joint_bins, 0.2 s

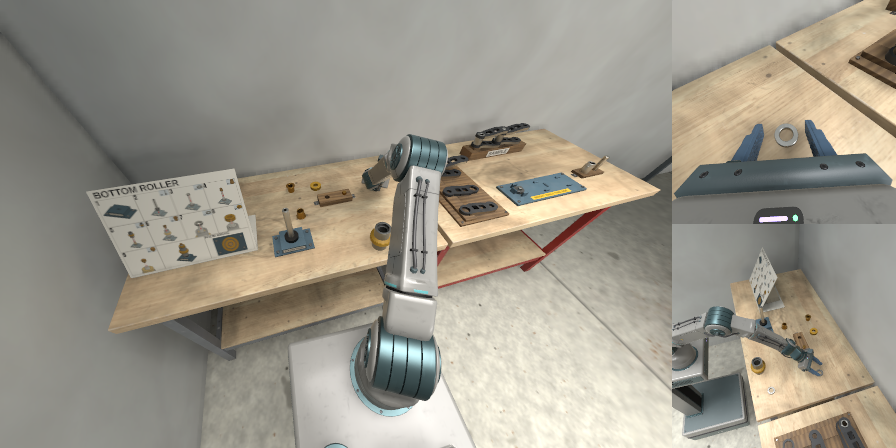R joints 25 56 15 86 57 -23 124, 772 -244 45, 66 -40 -63, -52 -86 0, 59. Torso joints 541. Base. Camera 0 132 700, 64 -15 -75, -23 -97 0

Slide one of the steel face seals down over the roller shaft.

129 137 130 122 121 126 131 136 128 128 128 128
